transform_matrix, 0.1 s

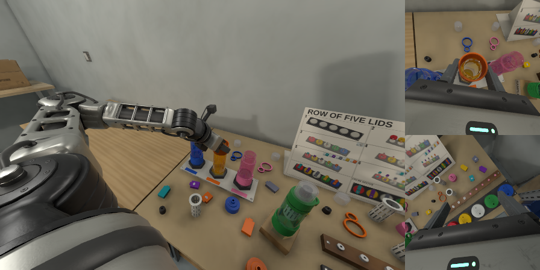R 461 -359 1109, 49 -9 -87, -17 -99 0, 110. L 442 298 963, 70 -9 -71, -13 -99 0, 58. Base. Head 44 33. Camera 103 62 1279, 60 58 -55, 70 -71 0
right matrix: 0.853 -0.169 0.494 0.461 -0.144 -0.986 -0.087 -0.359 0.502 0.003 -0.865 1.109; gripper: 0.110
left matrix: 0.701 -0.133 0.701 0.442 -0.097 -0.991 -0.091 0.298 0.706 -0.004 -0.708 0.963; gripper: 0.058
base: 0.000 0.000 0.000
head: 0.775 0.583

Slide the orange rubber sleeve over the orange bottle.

left matrix: 0.701 -0.133 0.701 0.442 -0.096 -0.991 -0.092 0.298 0.707 -0.003 -0.707 0.957; gripper: 0.047
